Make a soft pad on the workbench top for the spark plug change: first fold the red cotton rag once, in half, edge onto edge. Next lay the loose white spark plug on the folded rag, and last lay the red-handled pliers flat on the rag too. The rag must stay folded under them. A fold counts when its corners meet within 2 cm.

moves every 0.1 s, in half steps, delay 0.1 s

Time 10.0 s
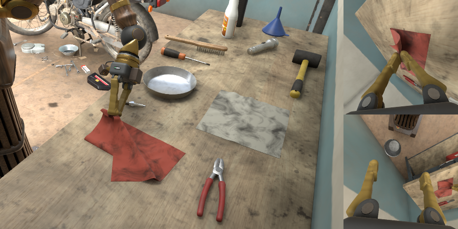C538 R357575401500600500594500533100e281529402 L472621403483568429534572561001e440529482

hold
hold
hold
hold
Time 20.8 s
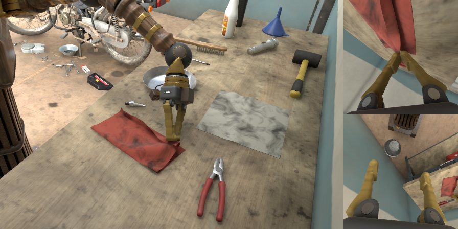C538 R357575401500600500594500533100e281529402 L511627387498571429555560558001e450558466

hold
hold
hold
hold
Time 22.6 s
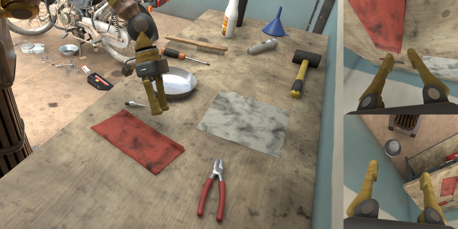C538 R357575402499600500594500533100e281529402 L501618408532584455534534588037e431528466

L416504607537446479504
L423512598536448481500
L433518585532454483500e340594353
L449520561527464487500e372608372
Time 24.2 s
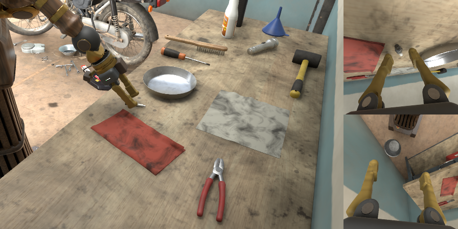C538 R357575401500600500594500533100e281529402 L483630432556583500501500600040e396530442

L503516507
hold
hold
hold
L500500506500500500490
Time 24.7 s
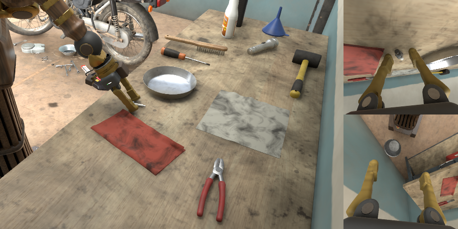C538 R357575401500600500594500533100e281529402 L484632432556583499502500600039e402529444

L500500506500500500490
L500500506499500498490
L501500508499500498484
hold
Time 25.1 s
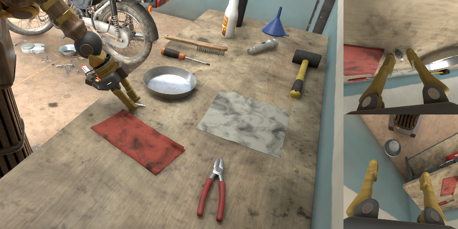C538 R357575401500600500594500533100e281529402 L484632431556583499503500600029e402529444

hold
L500496506
L499478503
L497458499500500500495
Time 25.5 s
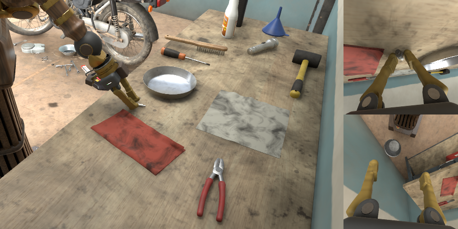C538 R357575401500600500594500533100e281529402 L484632432556583498503500600017e402529444

L492442490
L490438487
L491456488
hold
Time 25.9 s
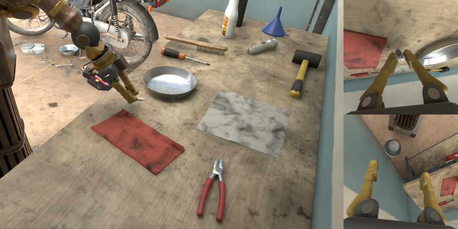C538 R357575401500600500594500533100e281529402 L483624429556583498503500600017e393529442

hold
hold
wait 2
L500498506
L501500508
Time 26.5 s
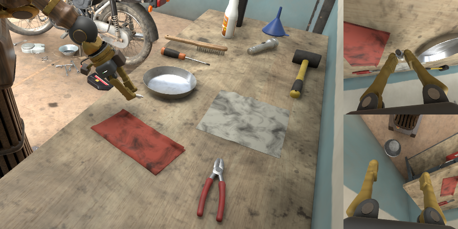C538 R357575401500600500594500533100e281529402 L482621428556583499503500600017e390529441

hold
hold
hold
L491498484500514500500
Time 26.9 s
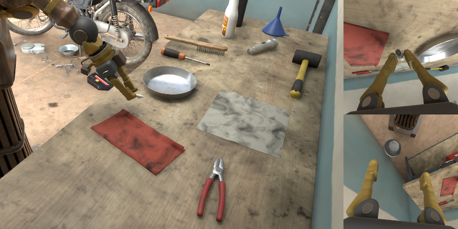C538 R357575401500600500594500533100e281529402 L482622429556583499503500600017e390529442

L481500462500530500500
L469500439498546501500
L461500425498558501500
L457498414498564501500
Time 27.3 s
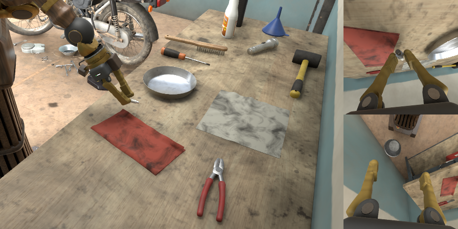C538 R357575401500600500594500533100e281529402 L479622421555583488522499598017e393525446

L454500413498566501500
L460508421497560499500
L467518438497550499500
L479532463498532501500
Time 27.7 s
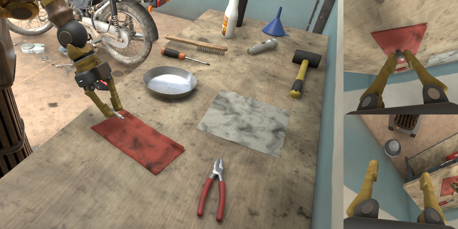C538 R357575401500600500594500533100e281529402 L471623405547583469556500583017e403519456

L489544483498516501500
L497542497
L499532503
L500516504
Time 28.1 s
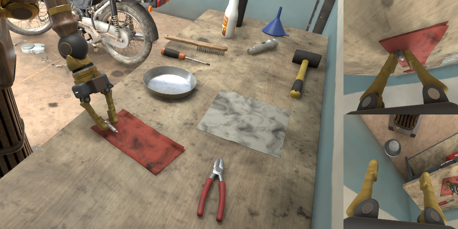C538 R357575401500600500594500533100e281529402 L469630401543583463565500576017e414522459

L498506505500500500515
hold
hold
hold
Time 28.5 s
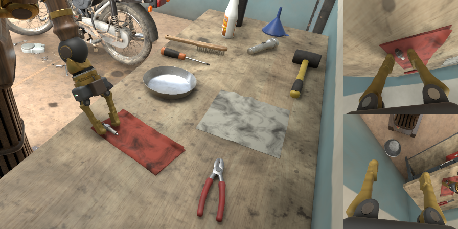C538 R357575401500600500594500533100e281529402 L469631401543583463565500576032e416523458

hold
hold
L502476506498496501500
L504454505493490503500
L516432498477470511500
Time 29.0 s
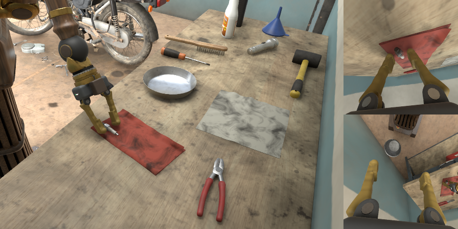C538 R357575401500600500594500533100e281529402 L470630401543582463564501577032e415523458

L530426490461448520503
L549432483447432530500
L559442476439426535504
L569454473435426541500
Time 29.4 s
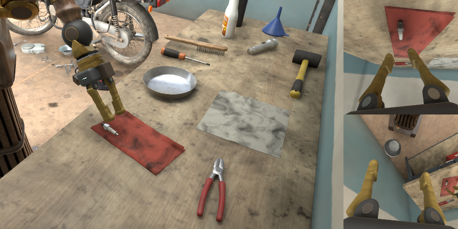C538 R357575401500600500594500533100e281529402 L475618398545579457536528589038e413518463

L577466472433428544505
L581476470434430546500
L580482468434432546505e591562507
L577484467432432546500e602576518
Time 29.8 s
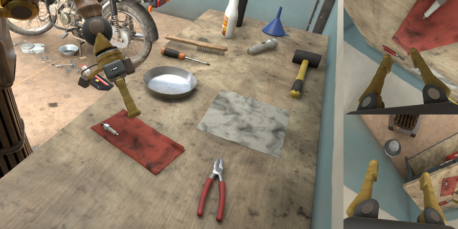C538 R357575401500600500594500533100e281529402 L490611391546570446480568571049e429523472

L578486469432432546510e603590521
L581490470432436551500e582594500
L582492467434440556514e562592477
L583492459432448562500e556602469
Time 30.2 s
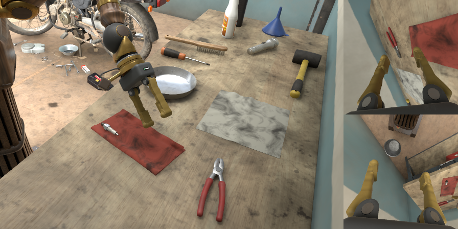C538 R357575401500600500594500533100e281529402 L505609384549561438437574524069e445536480

L584492456430452562516
L586494457430452562500
L588494463430452562513
L586494468434454561500
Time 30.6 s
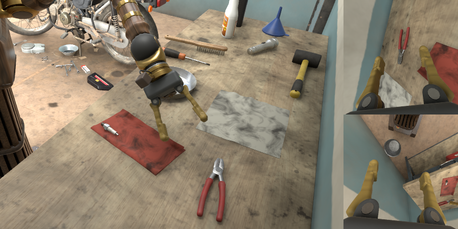C538 R357575401500600500594500533100e281529402 L521608374547552428413543475095e455555479

L578496475439458557505
L558498483451468545500
L536502492465478531500
L511504500481488516500
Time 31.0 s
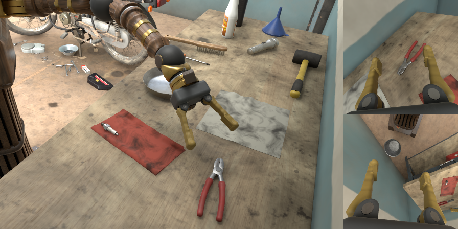C538 R357575401500600500594500533100e281529402 L534607370548543424414507449100e457570474

hold
hold
hold
L485492510499500498500
hold
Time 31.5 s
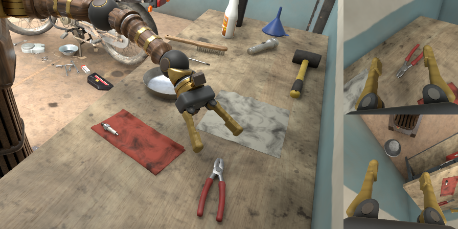C538 R357575401500600500594500533100e281529402 L536608369549542423416500446100e457576470

hold
L485494512
R500508504e513524490 L485504510e483526464
R499524503e513540490 L485520510e483542464
R499544503e513558489 L485538510e483560464
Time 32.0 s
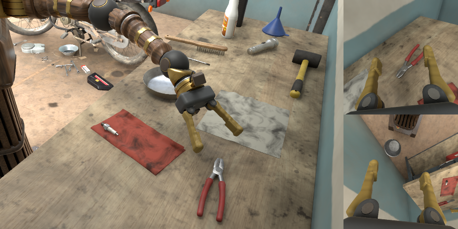C538 R357575401500600500594500533100e281529402 L536609369549541423416500446100e457576470

R499558503e512568487 L485552510e483574464
R500560504e512570487 L485554510e483576464
R500554504e513568489 L485550510e483574464
R499550503e513566490 L485544510e484572465
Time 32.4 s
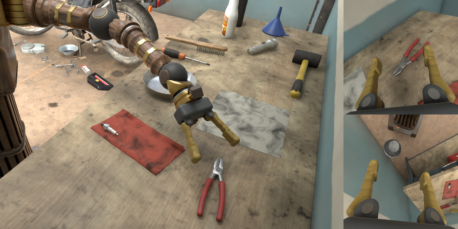C538 R357586401500600500594500533100e281540402 L536619369549541423416500446100e456587469

R499540503e514564492 L485534510e484566465
R499524503e514550492 L485520510e485552467
hold
R498500505
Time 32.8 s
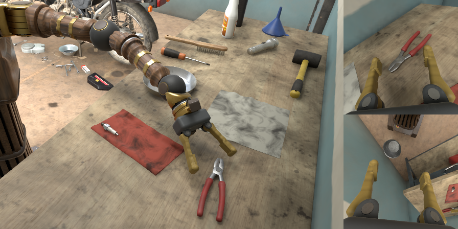C538 R357592401500600500594500533100e281546402 L536626369549541423416500446100e456593469

hold
L487494511
hold
hold
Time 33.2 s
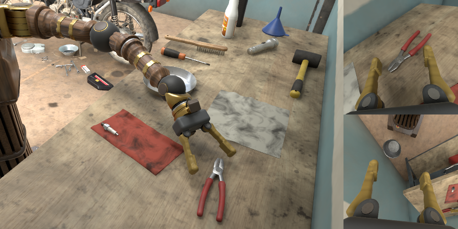C538 R357592401500600500594500533100e281547402 L536626369549541423416500446100e456594469

L485504510499498498500
L484514509
L484520509499496498500
L485518510500498500496
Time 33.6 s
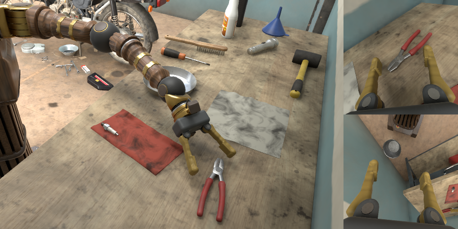C538 R357592401500600500594500533100e281547402 L536627369549541423416500446100e456594469

L485512510
L485504510500500500487
hold
L483494511499500498492
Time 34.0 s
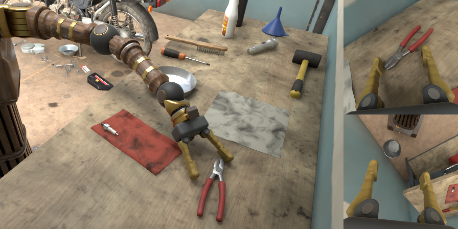C538 R357592401500600500594500533100e281547402 L536631369550541424416500445087e456596469

L477492513503500501500
L475490519508500503488
L473490524511498506500
L472492528516498509483
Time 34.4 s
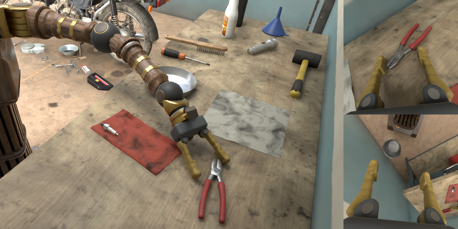C538 R357593401500600500594500533100e281547402 L535631369550543424416500445069e457594470

L469494525516496509500
L467494520514494509489
L459494510509490505500
L452494504505490502500
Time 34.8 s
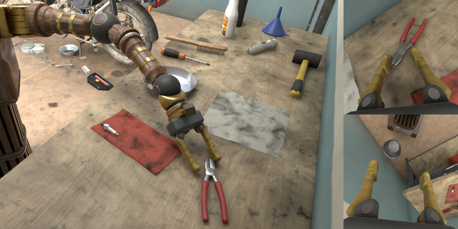C538 R357592401500600500594500533100e281547402 L532631372548552430418500443046e456587472

L447494497502490499500
L450496494502492499500
L456498492500492500500
L461500494500494500500
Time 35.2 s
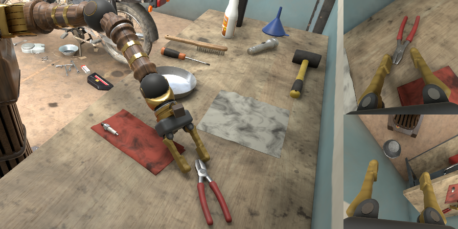C538 R357592401500600500594500533100e281547402 L525630371552554434421500439046e452576469

L471500497500496500500
L479498502
hold
hold
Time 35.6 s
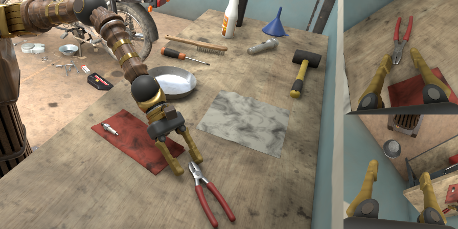C538 R357593401500600500594500533100e281547402 L522630369553554435423500437046e448571464

hold
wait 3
L487498505
hold
hold
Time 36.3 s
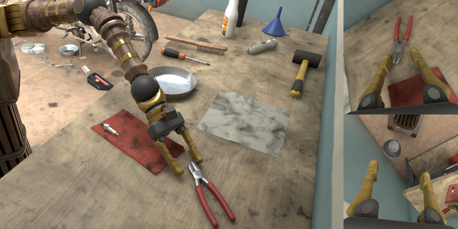C538 R357592401500600500594500533100e281547402 L521631369553555435423500436046e448571464

L497496493499506498500
L510494481497512497500
L522494480497514497500
L526496490497512497500
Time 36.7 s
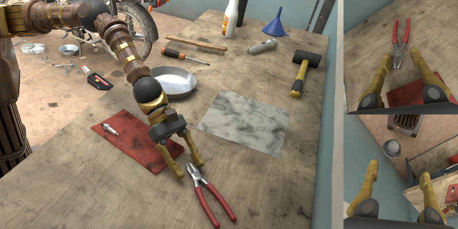C538 R357593401500600500594500533100e281547402 L524630365550554432419500441046e452581465

L513498501
L499498507497504499500
hold
hold
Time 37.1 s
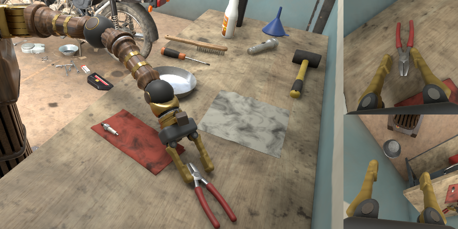C538 R357592401500600500594500533100e281547402 L527631364548553430417500443046e453588464

hold
L486492508499500498460
L486492508499500498460
L487492510499500498460
hold
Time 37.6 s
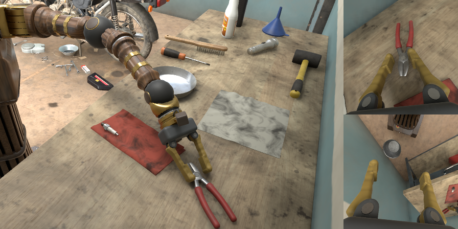C538 R357592401500600500594500533100e281547402 L527631363548553430417500444023e453588464

L487494511
hold
L487492511
L485480512500498500500
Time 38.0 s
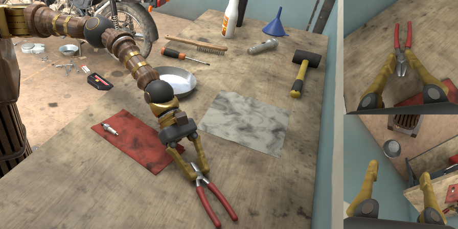C538 R357593401500600500594500533100e281547402 L527631364548553430417500444021e453588465

L482464514500494500500
L477448518499492498500
L473440524499490498500
L472440526499490498500
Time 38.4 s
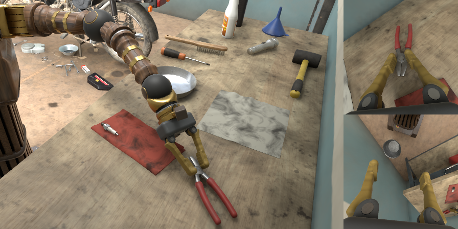C538 R357593401500600500594500533100e281547402 L526626365550553432419500441020e453584465

L472448528499490498500
L478464522
hold
hold
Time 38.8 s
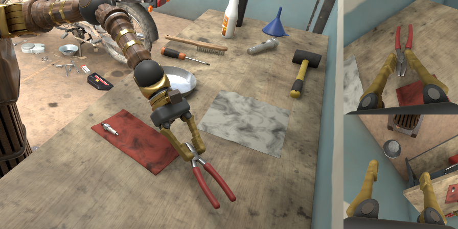C538 R357592401500600500594500533100e281547402 L523618368554553434422500437020e451572469

hold
hold
L473494519497494497500
L458496534497490497500
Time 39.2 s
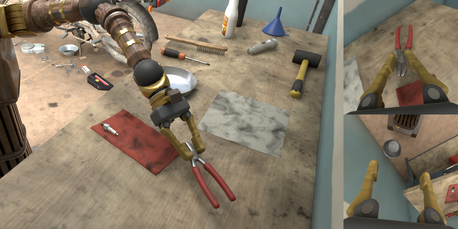C538 R357593401500600500594500533100e281547402 L523619368554553435423500436020e450570469

L450496542499488496500e439434455
L456506547502488499500e468468480
L467508541500488500500e522514523
L474502538497488497500e545532542
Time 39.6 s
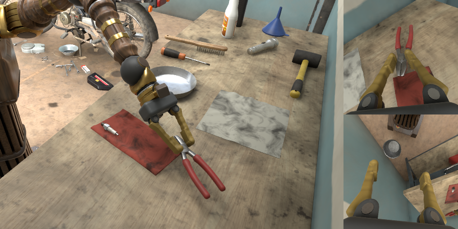C538 R357593401500600500594500533100e281547402 L517619374559553439427502431020e444559469

L477488535493490494500
L473488534495492493500
L459494542496488495500
L441500562496484495500
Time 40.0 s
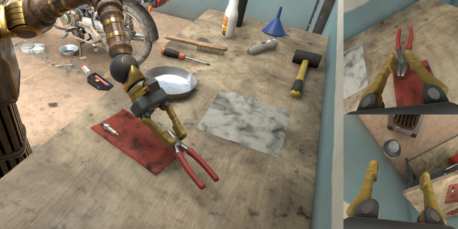C538 R357593401500600500594500533100e281547402 L512618379565549441432501427020e450560480

L424502580496482495500
L416502587496484495500
L417504589499484496500e497490525
L419508588499484496500e493488516
